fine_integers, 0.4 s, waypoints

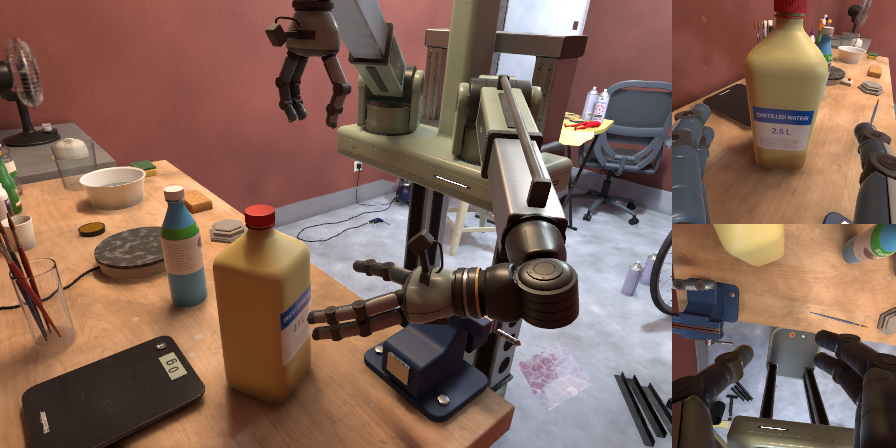R 569 181 381, 0 0 -100, 21 -98 0, 56, tips 0 -37 146, 12 36 147, -12 36 147. L 661 379 189, 48 -84 -26, -87 -50 0, 126, tips 0 75 146, 12 -74 147, -12 -74 147. Camera 982 762 529, -56 -71 -43, -79 62 1
56885,18140,38059,-31227,-3347,-55,5572,0,-3692,14563,1152,3605,14666,-1152,3574,14694,66052,37867,18854,18202,-10515,13949,12610,0,7528,14555,1152,-7433,14692,-1151,-7425,14697

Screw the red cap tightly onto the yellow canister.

56902,18136,38054,-31226,-3350,-58,5579,0,-3690,14557,1152,3594,14674,-1152,3563,14701,65478,38812,19427,18203,-10507,13958,12610,0,7551,14567,1151,-7391,14716,-1151,-7400,14711
